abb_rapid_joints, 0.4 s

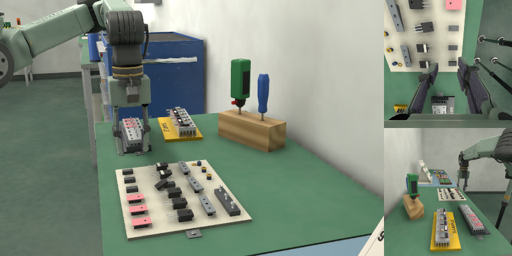R joints -46 106 84 133 74 84 1, 542 -131 843, 0 1 -100, -100 -3 0, 41. Torso joints 596. Base. Camera 499 -941 1130, 20 93 -30, 98 -22 -1
MoveAbsJ [-46.0,106.3,83.6,133.1,73.7,83.9,1.2], vmax, fine, tool0;
g_MoveTo 40.8;
Set_torso [596.3];
Set_base [0.0,0.0,0.0];

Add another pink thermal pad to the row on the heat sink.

MoveAbsJ [-28.3,107.7,87.4,125.8,74.1,81.8,-8.5], vmax, fine, tool0;
